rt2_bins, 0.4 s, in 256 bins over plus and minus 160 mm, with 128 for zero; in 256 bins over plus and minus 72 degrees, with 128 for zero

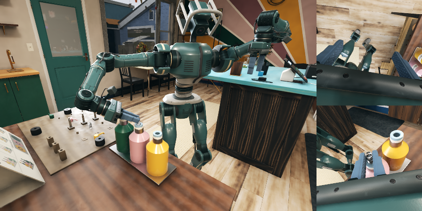R 412 -419 1012, 7 89 -45, 100 -8 0, 16. L 401 142 1194, 0 0 -100, 47 -88 0, 110. Base. Camera 984 -482 1307, -89 25 -38, 26 97 2

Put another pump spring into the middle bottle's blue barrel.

0 128 128 123 128 128 128 255 128 128 128 128 128 128 0 128 128 128
